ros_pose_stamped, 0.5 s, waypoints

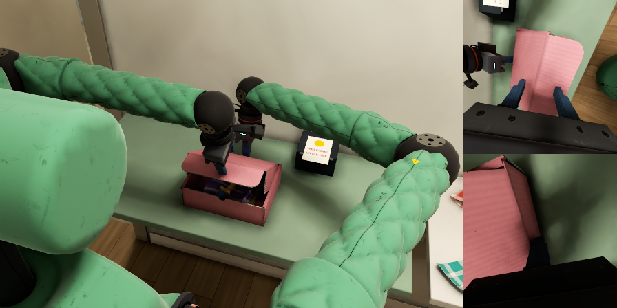R 822 -63 862, -18 1 -98, 98 -6 -18, 0. L 646 -51 1002, 37 -2 -93, -93 6 -37, 57. Base. Camera -92 -261 1689, 73 19 -66, 26 -97 0
right_pose: {position: {x: 0.8216, y: -0.0625, z: 0.8617}, orientation: {x: -0.727, y: -0.681, z: 0.059, w: 0.065}}
right_gripper: {position: 0.0000}
left_pose: {position: {x: 0.6459, y: -0.0509, z: 1.0016}, orientation: {x: -0.673, y: 0.715, z: -0.137, w: 0.128}}
left_gripper: {position: 0.0567}
base: {forward: 0.0000, left: 0.0000, turn_left: 0.000}

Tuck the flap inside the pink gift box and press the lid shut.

right_pose: {position: {x: 0.8212, y: -0.0625, z: 0.8613}, orientation: {x: -0.726, y: -0.682, z: 0.060, w: 0.065}}
left_pose: {position: {x: 0.6518, y: -0.0516, z: 0.9700}, orientation: {x: -0.673, y: 0.716, z: -0.137, w: 0.128}}
left_gripper: {position: 0.0569}
